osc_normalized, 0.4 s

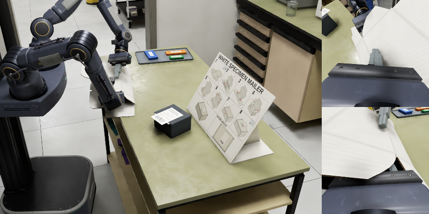R 412 -30 836, -11 91 -40, 99 12 0, 53. L 432 65 897, -14 -80 -59, -90 34 -25, 0. Base. Camera 613 -1577 1740, 2 85 -53, 100 -3 0

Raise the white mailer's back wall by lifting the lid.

[0.001, -0.003, -0.001, 0.000, 0.000, 0.000, 0.04, -0.018, 0.054, -0.004, 0.000, 0.000, 0.000, 1.00, 0.001, -0.002, -0.001]
